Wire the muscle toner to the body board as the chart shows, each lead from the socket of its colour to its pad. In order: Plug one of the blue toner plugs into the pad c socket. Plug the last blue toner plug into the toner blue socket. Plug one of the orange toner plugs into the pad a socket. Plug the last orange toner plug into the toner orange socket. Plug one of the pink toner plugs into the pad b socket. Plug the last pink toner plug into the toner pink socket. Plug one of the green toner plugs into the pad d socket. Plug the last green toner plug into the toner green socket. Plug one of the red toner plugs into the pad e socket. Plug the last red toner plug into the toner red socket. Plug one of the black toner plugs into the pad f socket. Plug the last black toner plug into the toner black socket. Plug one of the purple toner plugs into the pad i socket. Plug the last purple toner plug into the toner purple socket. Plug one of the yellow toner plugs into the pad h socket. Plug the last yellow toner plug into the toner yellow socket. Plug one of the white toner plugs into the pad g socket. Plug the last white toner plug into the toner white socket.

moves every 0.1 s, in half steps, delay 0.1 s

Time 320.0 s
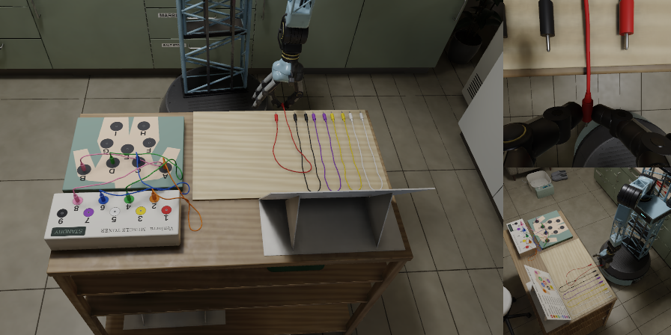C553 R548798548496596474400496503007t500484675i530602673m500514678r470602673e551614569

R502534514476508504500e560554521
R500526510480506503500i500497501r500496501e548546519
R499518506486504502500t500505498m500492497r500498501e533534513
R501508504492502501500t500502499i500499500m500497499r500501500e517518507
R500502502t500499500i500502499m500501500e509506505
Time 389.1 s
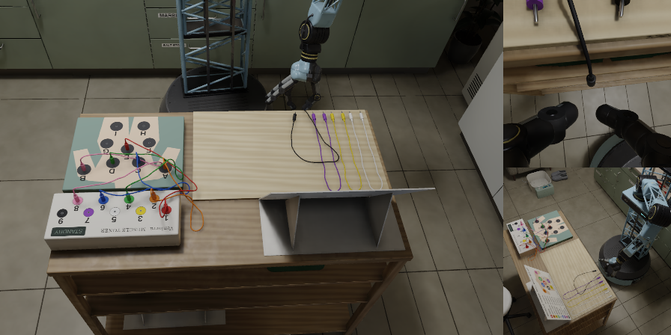C553 R565804552491590458401495510019t500478675i530622659m500520678r470622659e588629602

R499484482r500502498
R500478478
R501480480
R502486486i500501500r500504496
R501494492
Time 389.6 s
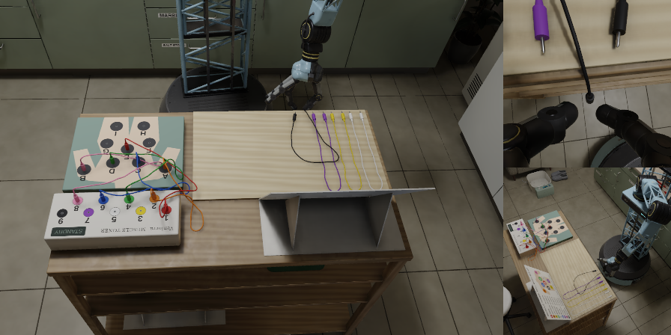C553 R565800547491590458401495510019t500478675i530624657m500520678r470621660e585625601

hold
hold
hold
R497506496492498503500
R495512493487498506500
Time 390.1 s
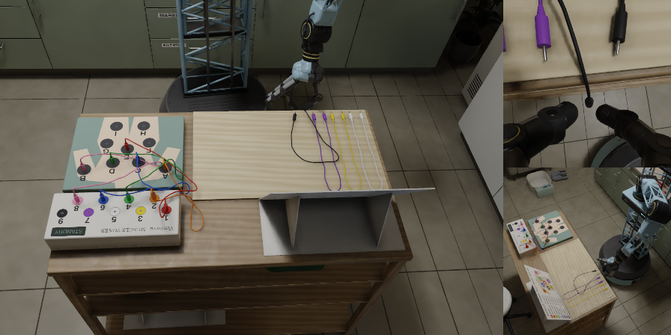C553 R565799546491590458401495510019t500478675i530625657m500520678r470622659e587626603

R496516490483496507500
R495520485483496507500
R494518487488498504500
R497512492
hold
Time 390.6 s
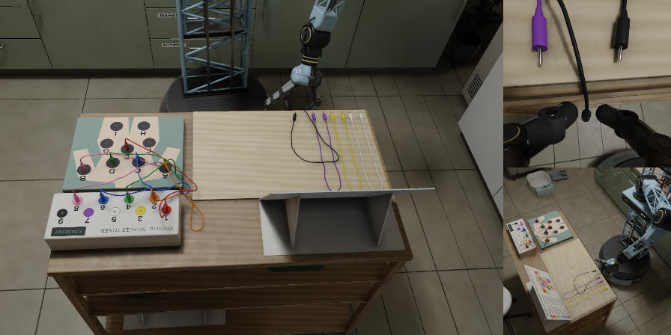C553 R564804543488584447401491508019t500478675i530625657m500520678r470622659e594637610

hold
Rt500501500m500498500r500503497
R500500500t500504500m500495500
hold
Rm500495500r500503497
